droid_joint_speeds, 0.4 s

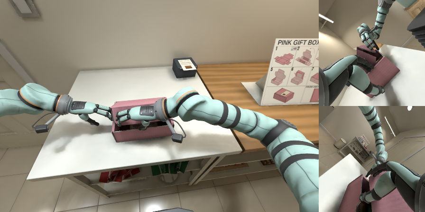R joints 59 45 -46 124 81 -52 13, 413 39 967, 16 44 -88, 13 88 46, 57, tips 10 5 104, 18 74 105, 5 75 105. L joints 95 76 -102 103 -18 46 68, 471 142 933, 1 -42 -91, 0 91 -42, 54, tips 13 -6 105, 18 -72 105, 3 -73 105. Torso joints 204. Base. Head -8 38. Camera 166 -12 1324, 67 -11 -74, -14 -99 2

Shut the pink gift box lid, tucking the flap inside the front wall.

[-0.24, -0.14, -0.02, 0.17, -0.72, -0.18, 0.61, 0.30, 0.004, 0.001, 0.000, 0.000, 0.000, 0.000, -0.002, -0.002, 0.000, 0.00, 0.00, 0.00, 0.00, 0.00, 0.00, 0.00, 0.52, 0.000, 0.000, 0.000, 0.000, 0.000, 0.000, 0.000, 0.000, 0.000, 0.000, 0.000, 0.000, 0.000, 0.00, 0.00]
